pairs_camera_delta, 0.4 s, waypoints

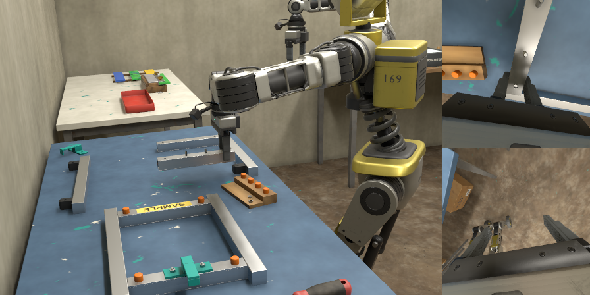R 291 -334 1985, 5 95 31, 50 -29 82, 110. L 11 19 1467, 5 95 31, -24 -29 93, 30. Base. Camera 533, -5 -95 -31

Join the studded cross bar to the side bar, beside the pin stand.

R: position x=+0 y=+0 z=+0 | L: position x=-9 y=+26 z=+7 rotation rx=+0.3 ry=-0.2 rz=+0.6 grip=-29 | base forward=+0 left=+0 turn_left=+0.0
